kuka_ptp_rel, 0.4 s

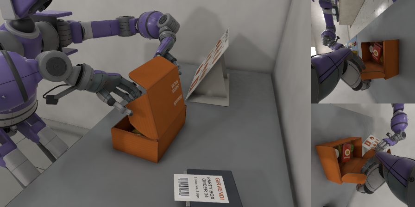R joints 120 63 -84 122 79 -38 -51, 549 -117 1030, 79 5 -62, -11 99 -6, 36, tips 15 22 124, 21 72 125, 4 74 125, -12 72 122. L joints 120 58 -81 91 130 -59 -121, 588 158 1033, 68 -37 -63, 56 82 12, 36, tips 15 -21 124, 21 -72 125, 4 -71 125, -13 -72 122. Torso joints 375. Base. Camera 794 -613 1336, -29 83 -47, 94 34 0

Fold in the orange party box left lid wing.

R: PTP_REL {A1 -0.66, A2 -1.18, A3 -0.39, A4 -1.92, A5 -0.04, A6 0.78, A7 -1.07}
R: GRIP(25.5)
R: SET_thumb({thumb_x 0.1, thumb_y 3.8, thumb_z -0.1})
R: SET_index({index_x 0.0, index_y -4.5, index_z 0.0})
R: SET_middle({middle_x 0.0, middle_y -4.7, middle_z 0.0})
R: SET_ring({ring_x 0.0, ring_y -6.9, ring_z 0.0})
L: PTP_REL {A1 -0.17, A2 -1.42, A3 -0.88, A4 -1.53, A5 0.18, A6 0.72, A7 -0.92}
L: GRIP(23.9)
L: SET_thumb({thumb_x 0.1, thumb_y -3.1, thumb_z 0.0})
L: SET_index({index_x 0.0, index_y 5.1, index_z 0.0})
L: SET_middle({middle_x 0.0, middle_y 5.9, middle_z 0.0})
L: SET_ring({ring_x 0.0, ring_y 5.9, ring_z 0.0})
